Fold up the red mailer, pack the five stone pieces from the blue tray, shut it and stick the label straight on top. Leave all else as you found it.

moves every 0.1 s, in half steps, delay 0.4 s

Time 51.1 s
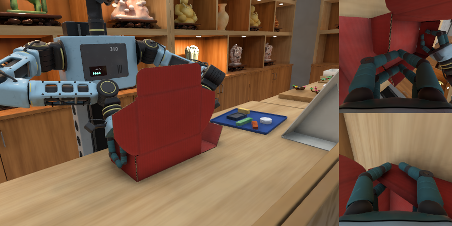C516 R464569392532575442447565554013t518485631i519514631m481512630r481486631e375517400 L506562434445572458442431457000t519510631i519498624m481501623r481512631e534527533

R491526494481498500500i500501500m500506502
R491528494483498492500m500506502
R492530495486498485500
R495528496494500483500m500504501
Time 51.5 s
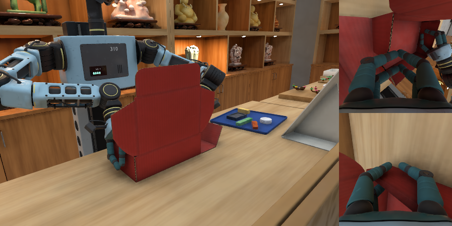C516 R463570392527572437443565550012t519486631i519514631m481512630r481486631e378518400 L506562434445572458442431457000t519510631i519498625m481501623r481512631e534527533

R496526498497500480500t499500500 Lr500496499
R499524498500500481500m500502500 Li500493504
R502520499499500484500t499500499m500498499
R499514498499500487500m500497499
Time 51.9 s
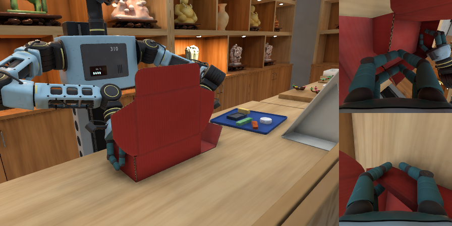C516 R463570392528571435443567548013t519486631i519515631m481516632r481486631e377518400 L506562435445572458442431457000t519510631i519498624m481501623r481512631e534527533

R497510495497502488500 Lt500497500
R497508495
Rt501500500
R498510497494500494500 Lt500498499
